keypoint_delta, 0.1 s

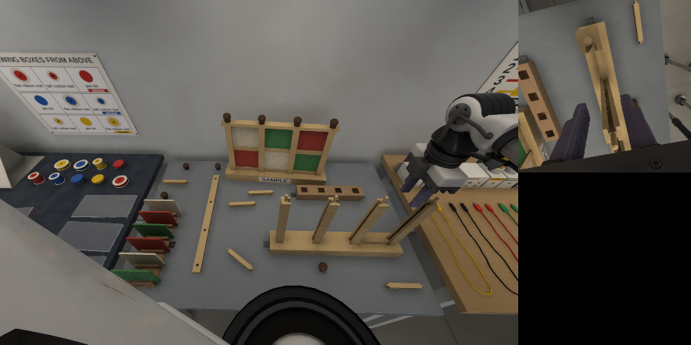R 375 422 305, 0 100 -5, -2 -5 -100, 36. Base. Head 26 48. Camera 1453, 0 74 67, 100 0 0

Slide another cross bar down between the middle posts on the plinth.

R488469508499501501498501501 B500500500
